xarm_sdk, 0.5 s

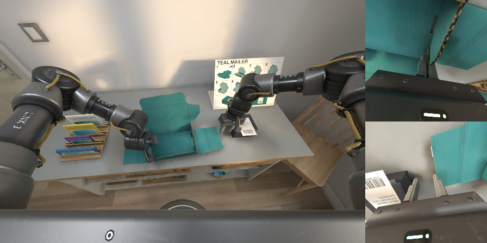R 522 -229 67, 1 6 -100, -15 99 5, 36. L 473 171 34, 48 -1 -88, -14 99 -9, 2. Base. Head 0 53. Camera 124 0 665, 61 0 -80, 0 -100 0
right.set_servo_cartesian([522.2, -229.4, 67.3, 176.9, 1.0, -171.3])
right.set_gripper_position(276)
left.set_servo_cartesian([472.8, 171.1, 33.9, -174.5, 27.9, -169.5])
left.set_gripper_position(16)
base.move(0.0, 0.0, 0.0)
head.move(0.1, 52.7)

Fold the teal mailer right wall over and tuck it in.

right.set_servo_cartesian([525.9, -241.0, 59.3, 176.5, -0.2, -171.5])
left.set_servo_cartesian([473.0, 171.8, 32.8, -173.9, 27.8, -169.2])
left.set_gripper_position(0)
